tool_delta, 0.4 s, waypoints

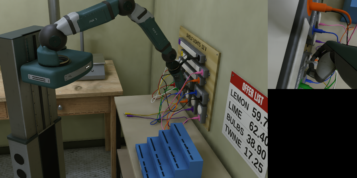R 301 659 1534, 46 56 69, 4 77 -64, 1, tips 16 34 107, 19 54 110, 7 45 62. Base. Camera 854, 1 41 91, 100 -2 0

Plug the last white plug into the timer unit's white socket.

R510497507501500500499t503521486i506476478m500500500
